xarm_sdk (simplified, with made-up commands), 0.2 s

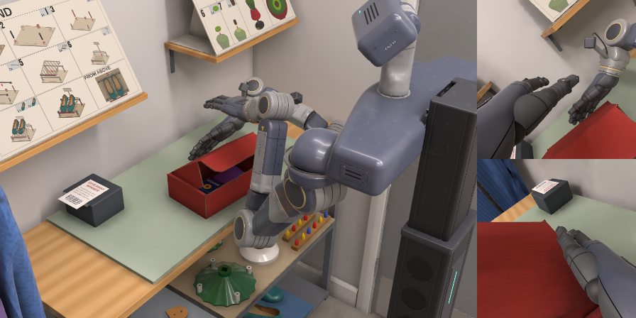R 543 -73 97, -60 57 -56, 75 63 -17, 30, tips 55 104 74, 27 144 97, 5 154 102, -17 145 98, -40 123 85. L 469 -21 241, 38 -11 -92, -88 25 -39, 42, tips 75 -80 90, 25 -132 109, 4 -143 111, -17 -140 103, -39 -122 87. Base. Camera -407 1090 1033, 52 -67 -53, -79 -61 0
right.set_servo_cartesian([542.9, -72.7, 97.2, -163.1, -54.3, 116.2])
right.set_gripper_position(264)
right.move_thumb(55.4, 103.7, 74.0)
right.move_index(27.1, 143.5, 96.7)
right.move_middle(4.6, 153.6, 102.1)
right.move_ring(-17.4, 144.7, 97.8)
right.move_little(-39.9, 122.7, 84.5)
left.set_servo_cartesian([468.6, -20.6, 241.4, -156.9, -0.1, -106.0])
left.set_gripper_position(376)
left.move_thumb(74.8, -80.4, 89.6)
left.move_index(24.6, -132.5, 108.5)
left.move_middle(4.5, -143.2, 110.8)
left.move_ring(-16.9, -139.8, 102.6)
left.move_little(-39.1, -121.6, 86.6)
base.move(0.0, 0.0, 0.0)

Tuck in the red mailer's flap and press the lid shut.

right.set_gripper_position(262)
right.move_thumb(56.1, 103.7, 73.9)
right.move_index(27.2, 143.5, 96.6)
right.move_middle(4.5, 153.6, 102.2)
right.move_ring(-17.3, 144.5, 98.0)
right.move_little(-40.0, 122.6, 84.7)
left.set_gripper_position(850)
left.move_thumb(17.8, 10.6, 123.6)
left.move_index(21.5, -106.5, 123.5)
left.move_middle(3.5, -112.2, 124.8)
left.move_ring(-12.9, -115.8, 118.6)
left.move_little(-29.1, -104.6, 102.6)
